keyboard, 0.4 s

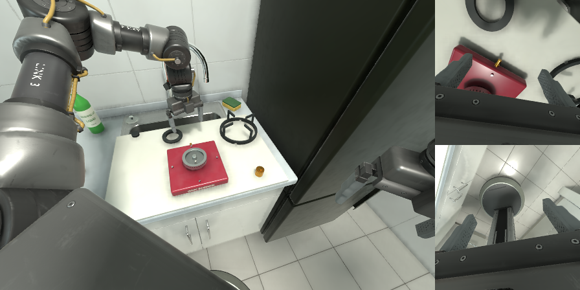R 279 290 117, 0 100 0, 88 0 -47, 110. L -120 437 532, 0 100 -1, 82 0 58, 110. Base. Head 28 47. Camera 562, 0 73 69, 100 0 0

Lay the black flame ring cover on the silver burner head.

L> a58 f44 w22
